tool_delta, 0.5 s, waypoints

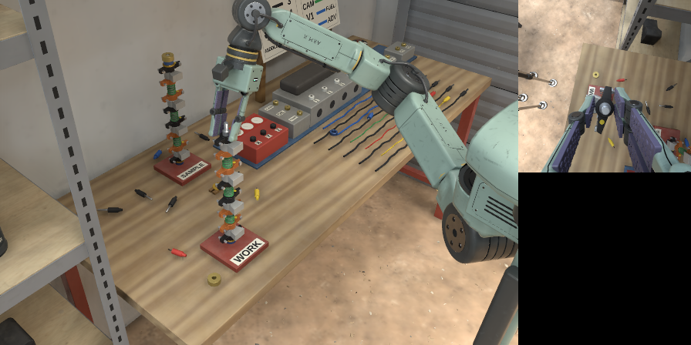R -69 607 943, -22 92 -31, -86 -3 51, 29. Base. Camera 1674, 0 61 79, 100 0 0

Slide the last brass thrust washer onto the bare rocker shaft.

R500501498500500500518 B500500500
